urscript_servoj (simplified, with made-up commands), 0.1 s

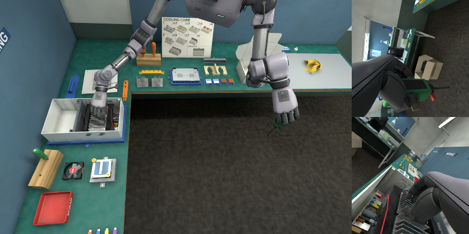R joints 23 19 59 61 -39 -59, 627 -363 124, 33 9 -94, 85 40 34, 17, tips 15 35 122, 22 67 126, 5 67 125, -13 68 121, -32 68 109. L joints 21 21 122 -17 -109 -10, 453 469 460, -15 55 -82, -97 -25 0, 35, tips 15 -22 124, 23 -72 126, 5 -72 125, -13 -72 121, -32 -68 109. Torso joints 698. Base. Camera 1031 199 1067, -52 -16 -84, -41 91 8
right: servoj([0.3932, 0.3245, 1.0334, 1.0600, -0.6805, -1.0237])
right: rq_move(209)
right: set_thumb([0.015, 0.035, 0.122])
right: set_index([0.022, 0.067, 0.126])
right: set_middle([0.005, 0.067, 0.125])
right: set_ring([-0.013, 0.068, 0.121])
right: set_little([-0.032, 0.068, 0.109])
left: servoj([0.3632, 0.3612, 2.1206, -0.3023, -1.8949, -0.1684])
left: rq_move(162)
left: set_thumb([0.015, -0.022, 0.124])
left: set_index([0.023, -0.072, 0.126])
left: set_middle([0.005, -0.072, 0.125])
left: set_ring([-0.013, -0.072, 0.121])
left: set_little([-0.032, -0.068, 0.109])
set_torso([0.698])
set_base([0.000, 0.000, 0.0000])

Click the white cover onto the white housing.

right: servoj([0.3842, 0.3249, 1.0338, 1.0633, -0.6814, -1.0241])
right: rq_move(163)
right: set_thumb([0.015, 0.017, 0.125])
right: set_index([0.022, 0.068, 0.126])
right: set_middle([0.005, 0.068, 0.126])
right: set_ring([-0.013, 0.068, 0.122])
right: set_little([-0.033, 0.069, 0.109])
left: servoj([0.3633, 0.3621, 2.1230, -0.3025, -1.8977, -0.1701])
left: rq_move(201)
left: set_thumb([0.021, -0.074, 0.096])
left: set_index([0.020, -0.041, 0.115])
left: set_middle([0.005, -0.055, 0.120])
left: set_ring([-0.012, -0.065, 0.120])
left: set_little([-0.035, -0.065, 0.109])
set_base([0.000, 0.000, -0.0002])
